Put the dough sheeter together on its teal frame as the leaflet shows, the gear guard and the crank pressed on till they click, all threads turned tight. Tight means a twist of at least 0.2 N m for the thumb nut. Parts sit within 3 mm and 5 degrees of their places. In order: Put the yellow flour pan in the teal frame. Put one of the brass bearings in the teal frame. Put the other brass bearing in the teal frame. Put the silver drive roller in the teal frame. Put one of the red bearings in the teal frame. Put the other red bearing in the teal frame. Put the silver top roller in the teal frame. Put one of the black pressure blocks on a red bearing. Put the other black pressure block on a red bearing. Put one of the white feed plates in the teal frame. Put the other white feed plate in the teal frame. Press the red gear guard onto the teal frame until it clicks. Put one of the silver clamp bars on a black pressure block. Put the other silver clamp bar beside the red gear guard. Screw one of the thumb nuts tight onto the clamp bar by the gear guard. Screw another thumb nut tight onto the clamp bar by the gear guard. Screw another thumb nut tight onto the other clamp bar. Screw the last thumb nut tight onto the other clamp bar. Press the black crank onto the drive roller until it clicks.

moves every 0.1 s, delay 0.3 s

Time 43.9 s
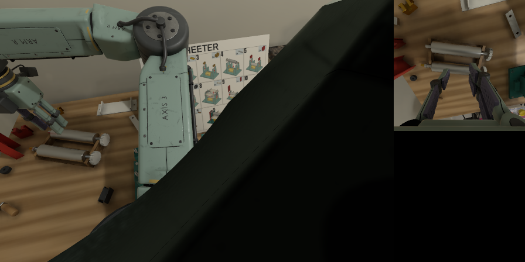C556 R392597322500600498600500495042e482542327 E456555

R475503528501518500500
R474504529501519501500
R474505528501519501500
R474505527501518500500
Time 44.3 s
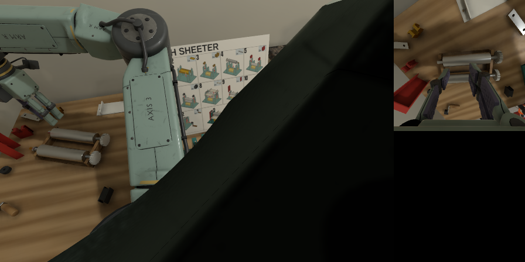C556 R383598333500600498596499473042e473543326 E456555

R475506527502518500500
R475508527502519501500
R476509526501519501500
R476513525501519500500
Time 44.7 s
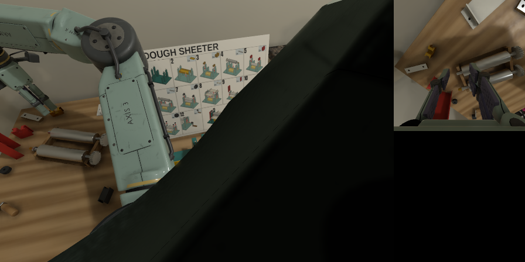C556 R372600345500600498585499447042e459546324 E456555

R479517522501518500500
R483522517501516501500
R489524512502512500500
R494520508502508500500
